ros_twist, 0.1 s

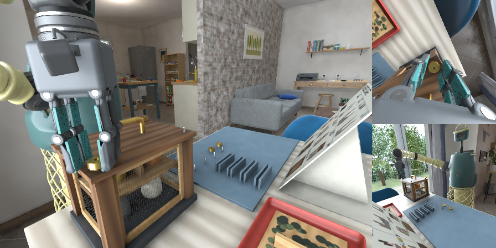R 733 -411 217, 1 0 -100, -84 -55 -1, 33. Base. Camera 970 -546 328, -49 82 -29, 86 50 -3

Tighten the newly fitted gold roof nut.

twist: {linear: {x: -0.002, y: 0.002, z: -0.008}, angular: {x: 0.02, y: 0.04, z: 2.04}}
gripper: {position: 0.033}
cmd_vel: {linear: {x: 0.000, y: 0.000}, angular: {z: 0.00}}
